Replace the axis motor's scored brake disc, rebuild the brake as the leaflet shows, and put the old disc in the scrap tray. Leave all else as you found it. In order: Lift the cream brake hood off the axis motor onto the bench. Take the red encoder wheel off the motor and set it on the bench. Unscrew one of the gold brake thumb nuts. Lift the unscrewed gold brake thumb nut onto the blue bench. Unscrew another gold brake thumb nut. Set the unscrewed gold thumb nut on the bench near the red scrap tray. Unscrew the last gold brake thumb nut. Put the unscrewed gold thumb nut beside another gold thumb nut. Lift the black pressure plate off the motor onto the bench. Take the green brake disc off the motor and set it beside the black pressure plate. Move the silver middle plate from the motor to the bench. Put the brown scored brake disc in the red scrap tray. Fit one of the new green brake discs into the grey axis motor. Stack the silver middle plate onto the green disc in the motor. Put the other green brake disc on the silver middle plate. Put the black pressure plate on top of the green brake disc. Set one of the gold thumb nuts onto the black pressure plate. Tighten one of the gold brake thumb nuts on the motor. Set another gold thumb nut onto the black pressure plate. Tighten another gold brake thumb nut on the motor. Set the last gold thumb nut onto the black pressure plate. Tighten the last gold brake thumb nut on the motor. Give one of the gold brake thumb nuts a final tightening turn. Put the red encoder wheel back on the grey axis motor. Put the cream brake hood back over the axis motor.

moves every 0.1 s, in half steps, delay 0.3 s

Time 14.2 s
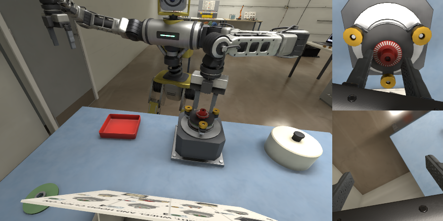C535 R381544439500600500590500456110e382521505 L535578366500600500593500463044e603525390

hold
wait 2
L500500500500500500466
hold
hold
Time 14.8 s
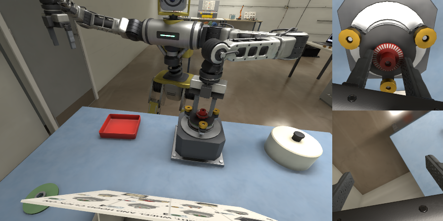C535 R381544440500600500590500456110e382521505 L534582366500600500593500463044e603526390

hold
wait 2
L500482500
L500462500
L500448500
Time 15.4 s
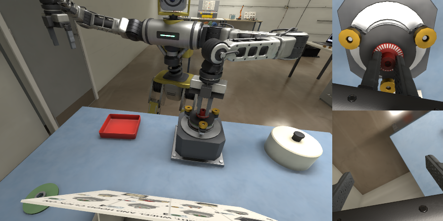C535 R381544440500600500590500456110e382521505 L534582366500600500593500463020e603526390

L500452500
L500468500
hold
hold
